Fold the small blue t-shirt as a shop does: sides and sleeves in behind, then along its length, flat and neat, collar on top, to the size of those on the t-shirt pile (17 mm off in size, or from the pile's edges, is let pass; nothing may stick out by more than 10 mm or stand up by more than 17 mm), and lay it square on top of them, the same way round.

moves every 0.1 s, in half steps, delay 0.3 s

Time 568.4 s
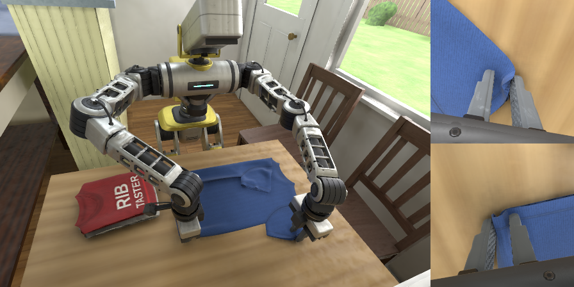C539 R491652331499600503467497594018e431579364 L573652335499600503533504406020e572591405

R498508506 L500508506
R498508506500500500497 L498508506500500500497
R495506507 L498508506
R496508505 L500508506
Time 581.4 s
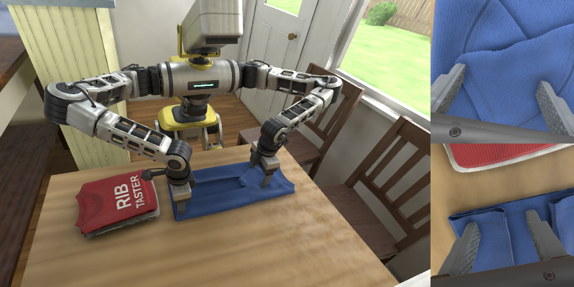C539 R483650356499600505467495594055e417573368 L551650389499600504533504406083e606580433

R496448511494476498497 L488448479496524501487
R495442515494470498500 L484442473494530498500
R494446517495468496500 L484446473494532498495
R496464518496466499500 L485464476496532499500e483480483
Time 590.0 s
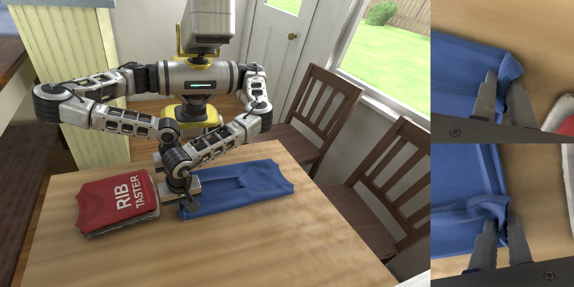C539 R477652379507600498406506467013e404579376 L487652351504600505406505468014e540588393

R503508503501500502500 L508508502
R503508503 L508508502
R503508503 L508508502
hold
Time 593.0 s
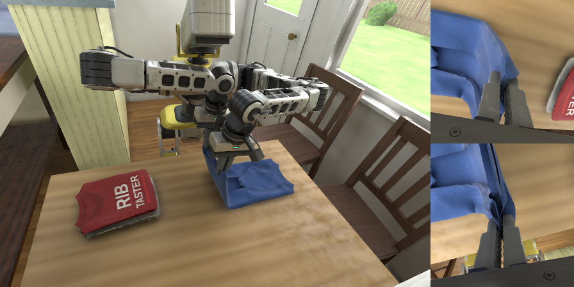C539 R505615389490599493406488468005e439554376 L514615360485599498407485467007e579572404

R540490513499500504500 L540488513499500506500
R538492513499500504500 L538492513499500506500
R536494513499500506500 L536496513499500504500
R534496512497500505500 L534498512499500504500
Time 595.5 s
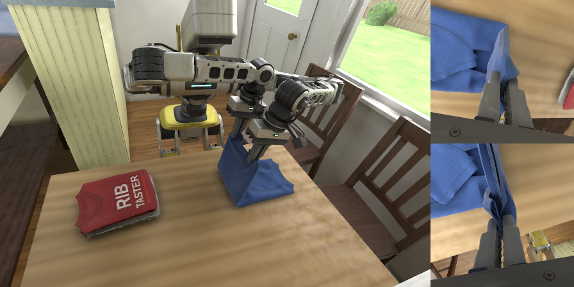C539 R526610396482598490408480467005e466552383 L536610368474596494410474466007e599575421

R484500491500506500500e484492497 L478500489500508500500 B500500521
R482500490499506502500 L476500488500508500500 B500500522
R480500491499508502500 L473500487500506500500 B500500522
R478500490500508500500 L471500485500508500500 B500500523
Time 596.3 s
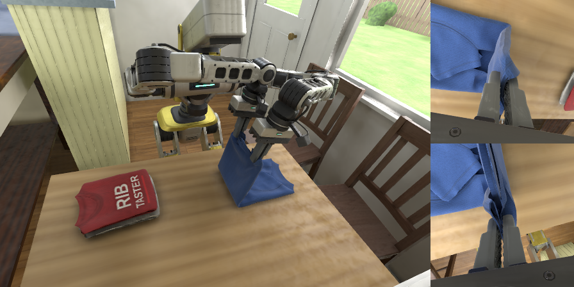C539 R527610397482598489409479465005e470551378 L538610369475597494410474464007e597574426

R477500487500508500500 L470500484499510502500 B500500523
R477500487500510500500 L468500482499508502500e476494480 B500500522
R479500489500510500500 L470500485500508500500 B500500521
R479500489500508500500 L471500487498508499500 B500500520
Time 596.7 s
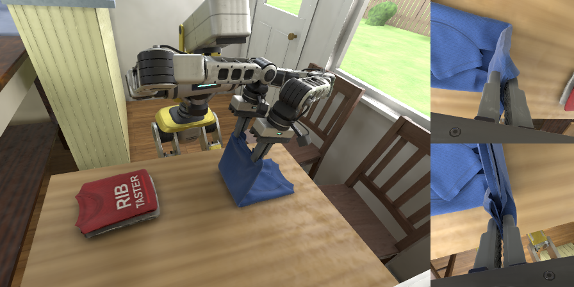C539 R528610397482598489409479464005e471550375 L539610369475597494410474464007e595574429

R479500488499508502500 L471500486498508499500 B500500519
R481500489499508502500 L473500487500508500500 B500500517
R483500490500508500500 L475500488500508500500 B500500515
R485498491502506501500 L477500488500506500500 B500500513
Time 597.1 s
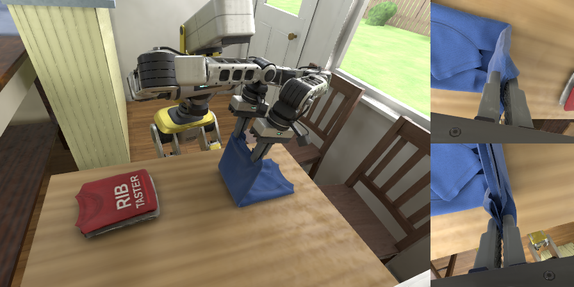C539 R527610397482598489409480465005e473550371 L538610369475597493411474464007e592573431

R485498493502506501500 L479500489500506500500 B500500512
R485500493500506500500 L482500491500506500500 B500500509
R487500494e487492499 L487500491 B500500507
R492500495500504500500 L488500492500504500500 B500500504
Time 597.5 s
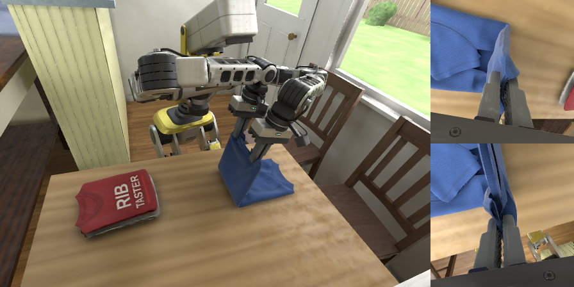C539 R527610396482598489409479466005e473550369 L537610369475597494410474464007e589573432

R493500496 L489500495
R495502497500502500500 L491500496
R496500499 L495500497500502500500
R498500499 L498500499
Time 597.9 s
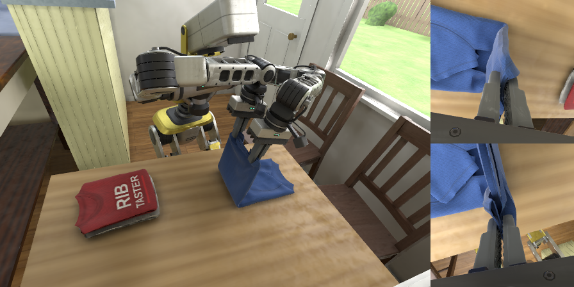C539 R526610396482598490408479467005e473549368 L536610368475597494409474466007e587573431

hold
hold
L500500500
hold
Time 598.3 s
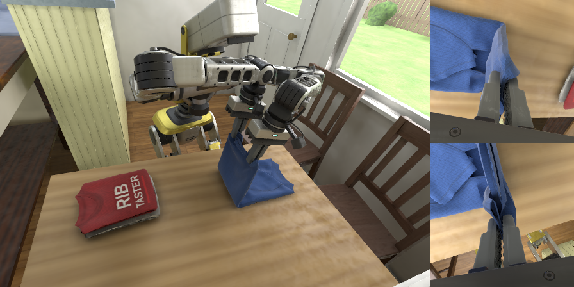C539 R525610396482598490408479468005e472549368 L535610368475597495409474467007e586573430

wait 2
R509502504 L508502503499500502500
R519504508500502500500 L518504505498502503500
R527506510 L528506509498502506500
R531506511501500498500 L531506511498500506500
R536508512501500498500 L534506513
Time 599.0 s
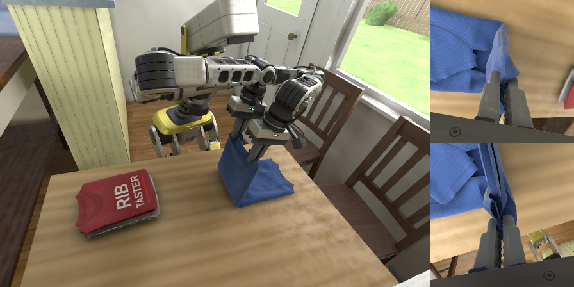C539 R526611396482598490408479468005e473550368 L536611368474596494409474467007e586573431

R537508513 L537508513498500503500
R539512514 L539512514498500506500
R541514515501500498500 L542514513
R541516515 L542516513499498504500
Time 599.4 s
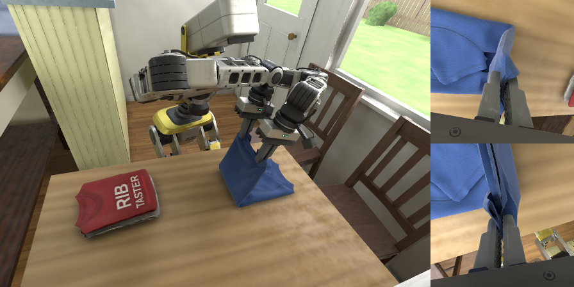C539 R533612398482598490407480468005e479551370 L543612370471595493410470468007e592576435

R541518515499500497500 L539518514499500504500e524512528
R541522515 L541520515499500504500e526512534
R539524514 L541524515498500503500e523516530
R539526514501500498500 L539528514498500503500e522520529
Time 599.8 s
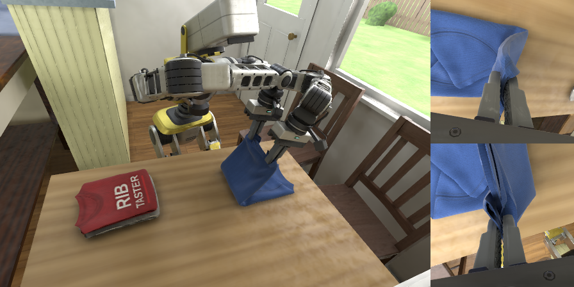C539 R542615401483598491407481468005e487553373 L552615373467594492411466468007e598580441

R537528513 L537528513499500504500e518518527
R536530512 L536532512499500504500
R533532512 L534534510499500504500
R529534510501500498500e525516517 L529534510497500505500
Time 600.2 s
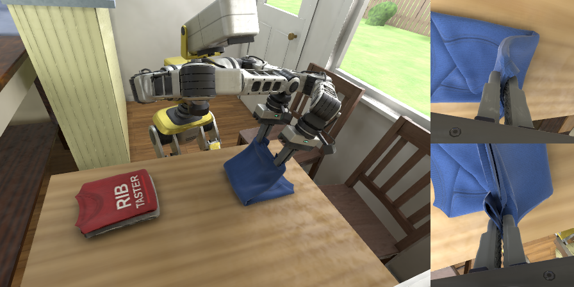C539 R551621404484598491407482468005e494557377 L560621376464593491412463469007e603583447

R528536509 L527534510
R525536509499500497500 L525534509498500503500
R522536507 L522536507499500504500
R520534506501500498500 L518536505499498504500
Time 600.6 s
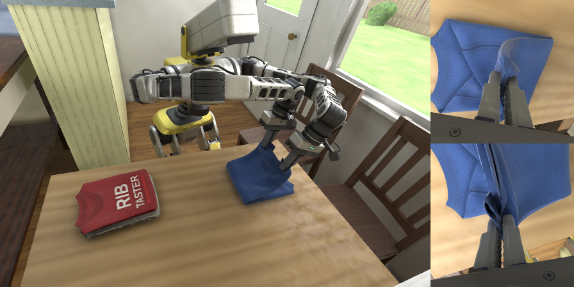C539 R557628407484598491407482468005e501561381 L567628379461592490414460469007e606588453

R517534507 L516534505499498504500
R513532506 L516532505497500505500
R511530505499500497500 L512530503497500505500
R508528503 L509528504499500504500
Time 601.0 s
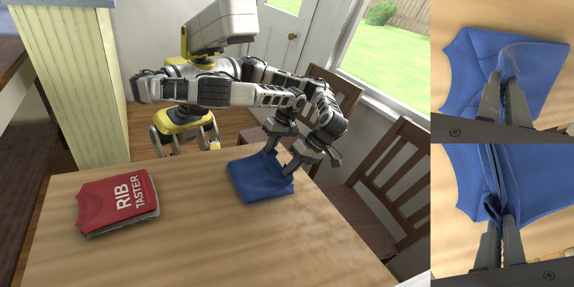C539 R562635408485599492407483468005e505566384 L572635380458590489415457469007e608592456

R506524502 L508524503499500504500
R504516501 L504514501
hold
hold
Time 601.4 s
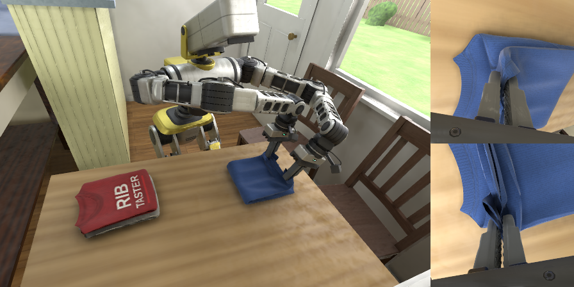C539 R564642409486599491407484468005e507570386 L574642381455589488417454469007e609596459

hold
hold
R500504500502500497500 L500506500501500496500
R502510501503500495500 L500510500503500492500
R502512501503500492500 L500512500504500491500
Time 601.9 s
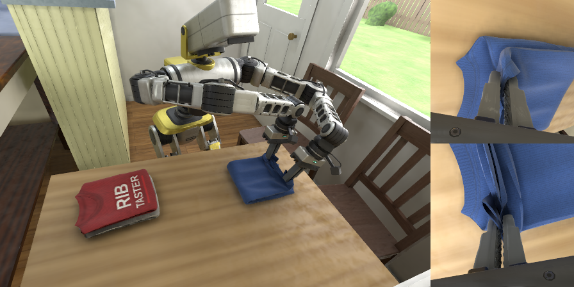C539 R565643409486599491407484468005e508572386 L574643381455588487417453470007e609598459

R500512500502498494504 L502512501503500492505
R502510501503498492500 L502510501504500491500
R503506502503500492506 L504506501505500489500
R502504501504500491500 L503502499503500488500
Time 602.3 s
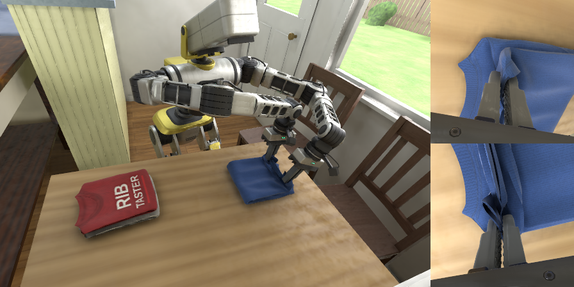C539 R565645409490599493406489468005e507572384 L574645381459591489415458469007e609597458

R503504499504500491506 L502502501503500488508e498482492
R503504499503500492500 L503502502503502488500
R505502503503500492500 L506502502505502489500
R511502505503500492500 L509504504503500492500
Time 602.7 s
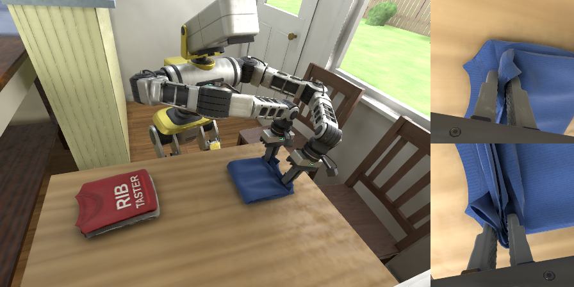C539 R565646409496600495406495467020e505572382 L575646381467594492412466468020e608596457

R517502507502500494500 L516502505501500496500
R520502506501500496500 L522502507502500497500
R522502507502500497500 L522500507
R522502507502500497500 L522500507499500497500
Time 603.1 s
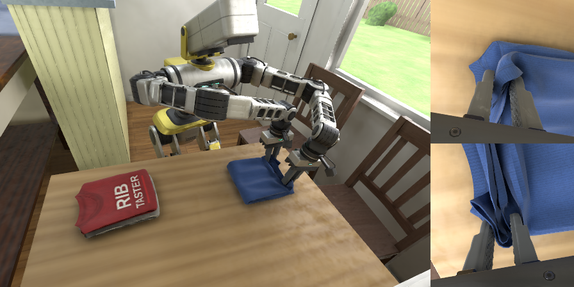C539 R567647410502600497406501467020e504573380 L577647382473596494409473468020e608594455

R521502509502500494500 L522500507499500497500
R521502509 L520502506502500497500
R520502506501500496500 L520502506502500497500
R520502506501500496500 L521502509
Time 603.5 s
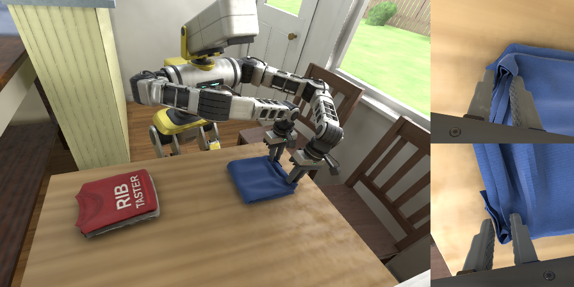C539 R572647412505600498406504467020e506574382 L581647384475597495409475468020e608593457

R520502506502500494500 L521500509499500497500
R522502507 L522500507501500496500
R520498506502500497500 L520498506
R511482505 L512484503501500498500
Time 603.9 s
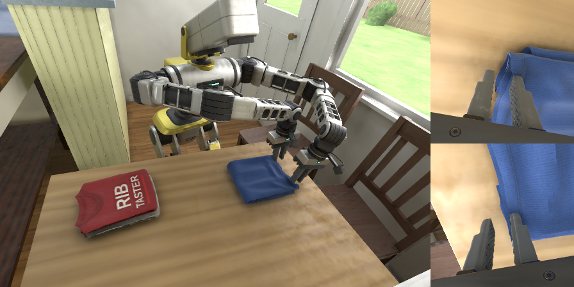C539 R576648413508600499406508467020e508576384 L586647385477597496408477467020e609593459

R504464501 L503466502
R500456500 L500458500
R500456500e493468503 L500458500
R500456500e493470503 L500458500
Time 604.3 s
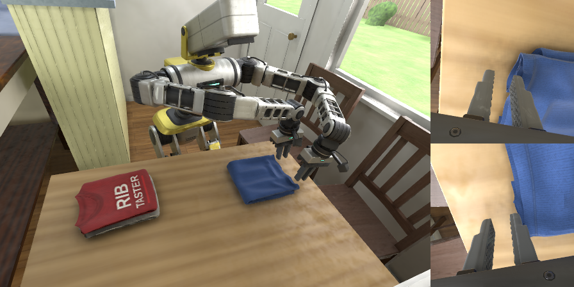C539 R579646414510599500406510467020e509576386 L589645386479598496408479467020e610593460

R500458500 L498460499
R500476500 L500476500
hold
R500500500
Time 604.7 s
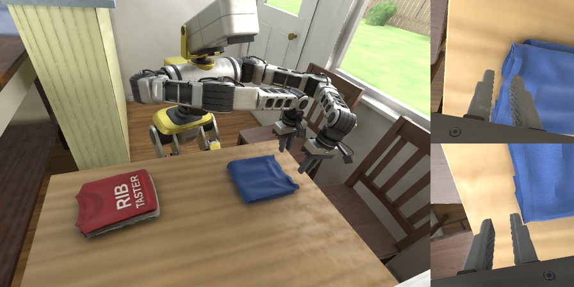C539 R579636414511599500406510467020e508570386 L589636386479598496408479467020e610589460

hold
R500500500500498500505 L498502499501500498504
R495506497 L495508497502500494500
R489514495500500500504 L490512493503500488505
R486518493 L488516492505500484500
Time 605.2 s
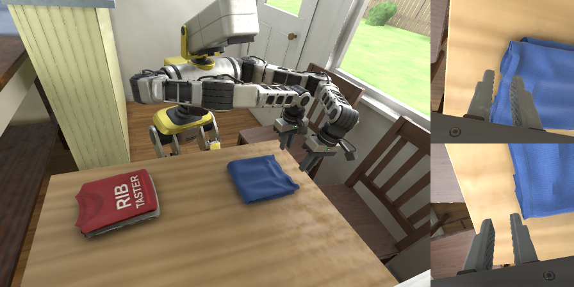C539 R579634414510599500406510467020e508569386 L589634386479598496408479467020e610587460

R487518491501500498504 L488516492505502484504
R487518491 L490518493505502484500
R486518493500500500505 L490516493505500484505
R486516493 L487516494505500484500e486488474
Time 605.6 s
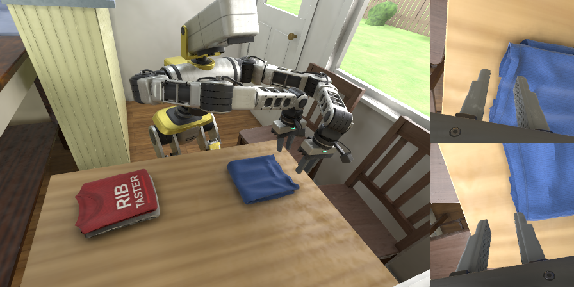C539 R577636413511599500406510467029e506570384 L587636385487599499407487467029e608587457

R487516491500500500504 L487518494507500483504e484488473
R487518491 L488518492505500484500e484498473
R488518492 L490518493504500486500
R492522497 L493520496502500489500
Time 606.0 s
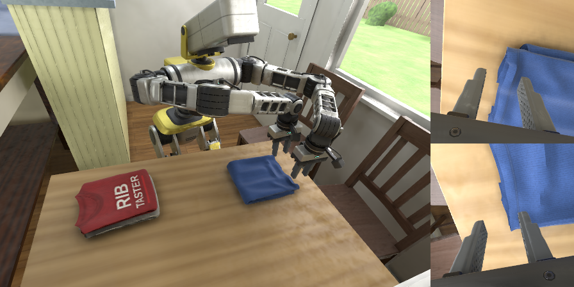C539 R574640412511599500406511467038e504570381 L585640384498600503405499467038e606586451

R497526498 L497526501
R500526500 L500528500
R500524500 L500526500
R500518500 L500520500
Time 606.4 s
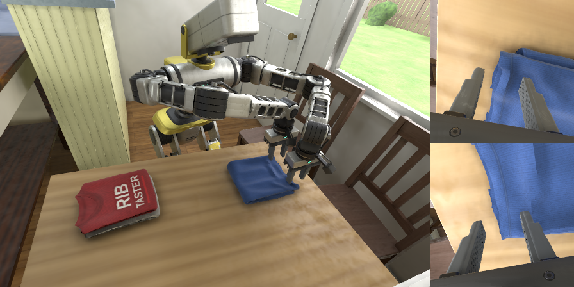C539 R572644410511599501406511467042e503572379 L583644382509599506406510467042e603586447

R500514500 L500514500
R500510500 L500510500
R500510500 L500510500
hold
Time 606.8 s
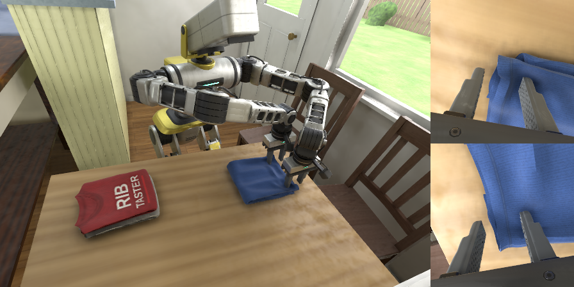C539 R572649410511599501406511467042e504574379 L583649382509599506406511467042e603589446

R500508500500500500495 L502508501502500501495
R498508499 L500508500
R498508499500500500496 L496508499503500499493
R497508498 L496508499501500498500
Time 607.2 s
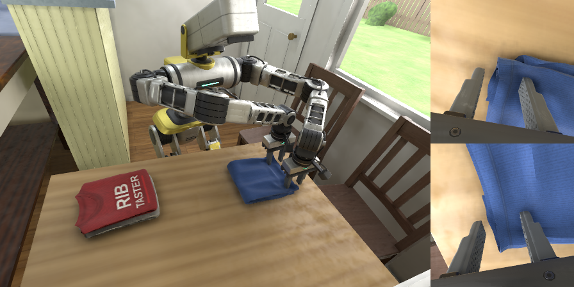C539 R572650410511599500406511467042e504575379 L583650382509599506406510467042e603589446

R497508498500500500494 L496508499500500500495
R495508497500500500495 L496508499
R495508497501500498496 L496508499503500499495
R495508497 L494508498
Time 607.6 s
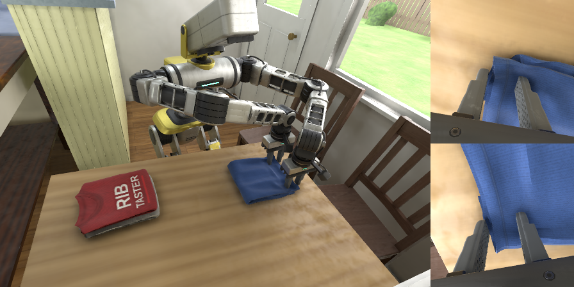C539 R571650410510599500406510467033e504575379 L582650382509599506406510467032e602589446

R495508497500500500495 L496508499501500498496
R492508497 L496508499
R494508498500500500495 L496508499502500501495
R493508496 L494508498
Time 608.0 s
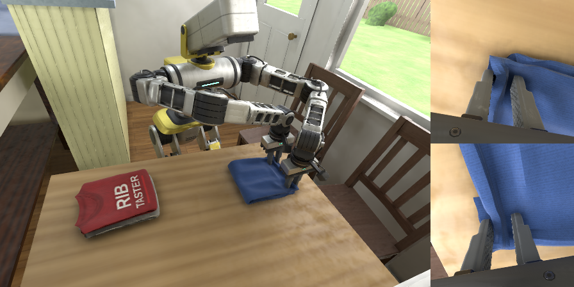C539 R570650410511599501406511467023e503575378 L581650382509599506406510468022e602590445

R495508497500500500497 L496508499500500500497
R492508497 L494508498
R492508497500500500497 L494508498502500501497
R492508497 L494508498
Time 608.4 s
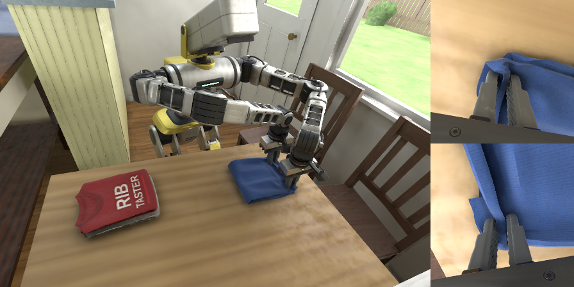C539 R569650409511599500406511467013e502574377 L580650381509599506406510468013e602590445

R495508497 L496508499
R495508497 L496508499
hold
hold
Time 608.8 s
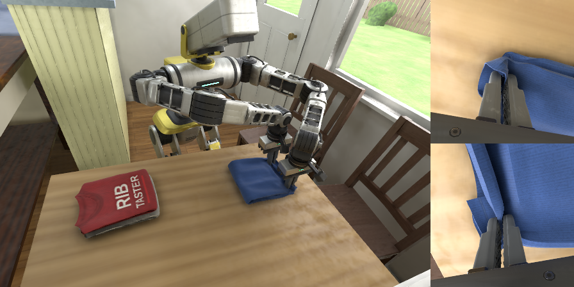C539 R568650409512599500406511467005e501574376 L579650381509599506406510468005e601590444

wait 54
R497498498 L496498499
R492488497 L494488498
R492482497 L492480497
R494478498 L494476498
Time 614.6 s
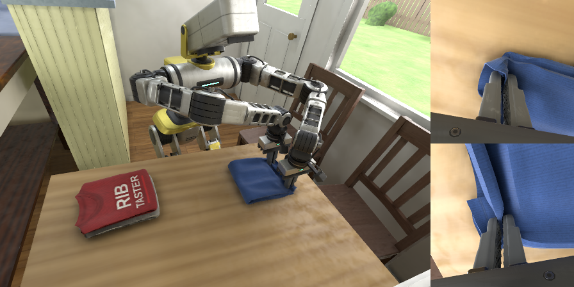C539 R568650409512599501406511467005e501574376 L579650381509599506406510468005e601590444

R494476498 L494476498
R494476498 L494476498
R495476497 L492476497
R495480497 L492478497e497482498
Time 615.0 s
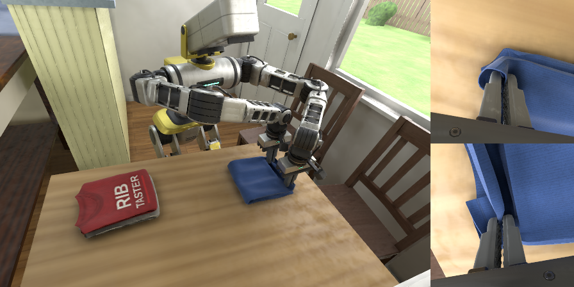C539 R566647408511599500406511467005e499572375 L577647381508599507406510468005e601588443

R496488499 L497488498
L500496500
hold
hold
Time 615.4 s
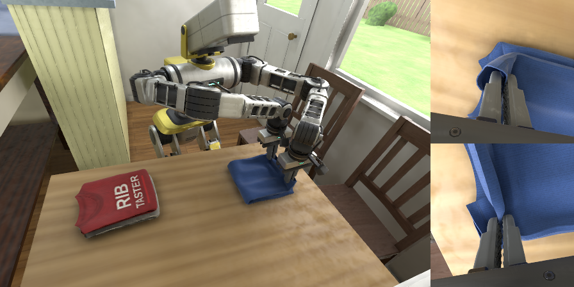C539 R565642408511599500406511467005e498569374 L576642380508599507406510468005e600585443

hold
hold
R497488498 L495488497
R491474496501500498500 L491476496
R487466494e481474492 L486466496499500497500
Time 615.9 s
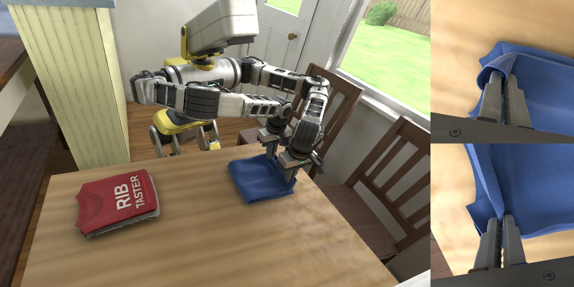C539 R565641408511599500406511467005e497569374 L576641380508599507406510468005e600585443

R484464495501500498500 L484464495
R482462495501500498500 L480460494
R477460495501500498500 L477460492
R473458490499500497500 L473458490
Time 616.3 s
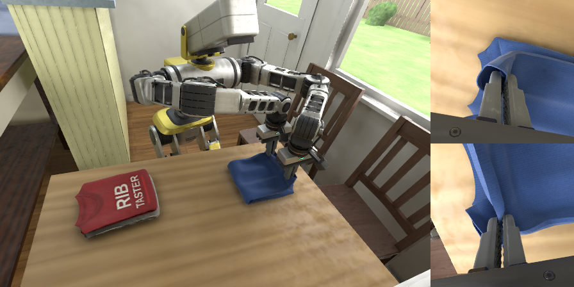C539 R563636407512599501406512467005e495566373 L574636379509599507406511468005e599583442

R469458489 L469458489501500498500
R464460488501500498500 L466460490
R461462486 L463462487
R459464485501500498500 L458464484
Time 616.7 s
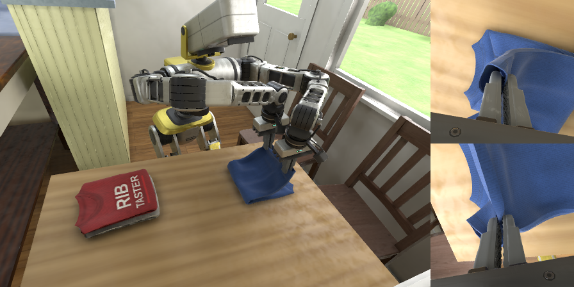C539 R558627405514599501407514467005e489561371 L568627377509599507406511468005e596578439

R455466485502500497500 L455464485
R453468484 L453468484501500498500e462468477
R452472482501500498500 L452472482e458460480
R451476484 L451478484e458470477
